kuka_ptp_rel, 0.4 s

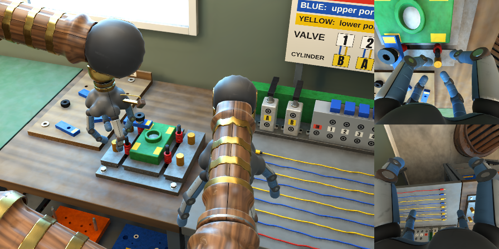R joints 46 67 -90 111 68 -98 -27, 621 -163 222, 0 0 -100, 0 100 0, 195, tips 0 -110 179, 109 0 179, 0 109 179, -109 0 179. L joints -41 85 128 126 -61 -64 2, 457 339 91, 0 1 -100, 10 -99 0, 87, tips 0 57 179, 27 1 179, 0 -50 179, -27 0 179. Torso joints 516. Base. Camera 328 -757 952, 25 75 -61, 94 -34 -3

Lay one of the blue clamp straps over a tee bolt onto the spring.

R: PTP_REL {A1 -0.17, A2 0.04, A3 0.06, A4 -0.12, A5 0.05, A6 -0.04, A7 0.04}
L: PTP_REL {A1 8.71, A2 -0.58, A3 -4.38, A4 -1.00, A5 -3.26, A6 -3.13, A7 -1.82}
L: GRIP(94.8)
L: SET_middle({middle_x 0.0, middle_y -4.9, middle_z 0.1})
